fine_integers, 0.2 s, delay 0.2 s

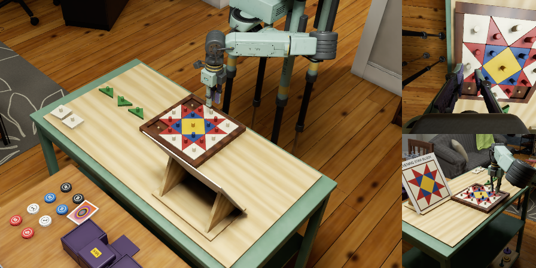R 502 75 924, 0 0 -100, 100 9 0, 24. Base. Camera 1541 945 2038, -54 -48 -69, -68 73 3
50211,7538,92382,21232,23146,-51,2363,0,0,0

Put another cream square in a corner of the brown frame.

50237,7565,92380,21235,23154,-68,2361,92,-632,1
